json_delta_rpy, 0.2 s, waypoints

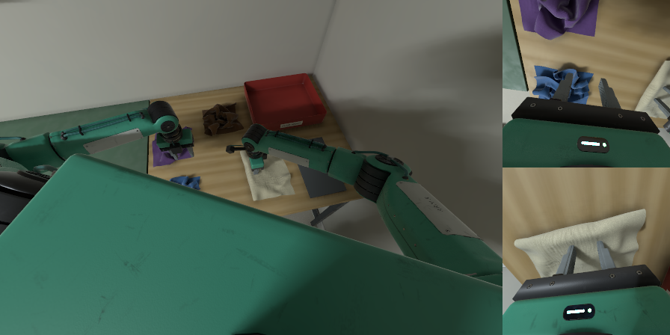R 495 130 36, 1 -1 -100, 87 49 0, 40. L 413 390 130, -1 1 -100, 49 -87 -1, 50. Base. Head 18 62. Camera 116 23 779, 44 14 -88, 31 -95 0

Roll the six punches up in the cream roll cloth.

{"right": {"position": {"x": -3.6, "y": 4.8, "z": -2.9}, "rotation": {"roll": 0.0, "pitch": 0.1, "yaw": 0.1}}, "left": {"position": {"x": 0.1, "y": 0.0, "z": 0.0}}, "head": {"pan": -0.1, "tilt": 0.0}}
